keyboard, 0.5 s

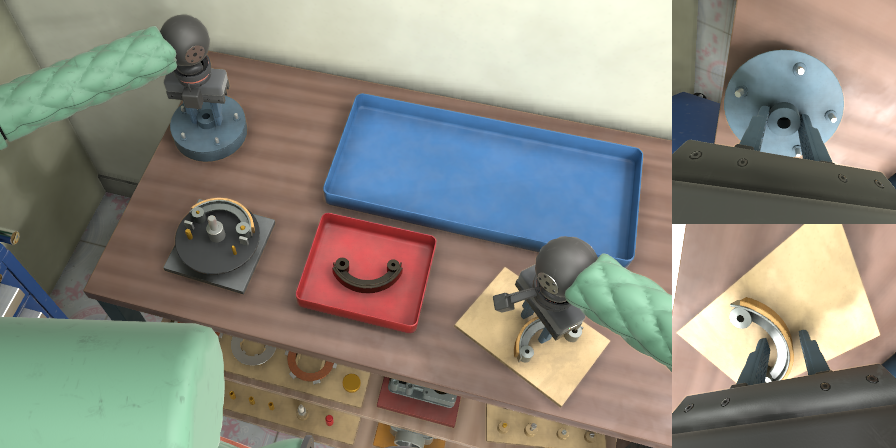R 306 1124 477, 0 100 0, -46 0 89, 40. L -294 1102 924, 0 100 0, 99 0 -14, 39. Camera 1149, -3 85 52, 100 3 0

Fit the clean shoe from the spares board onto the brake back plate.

R> d1 r6 x40 L> x38
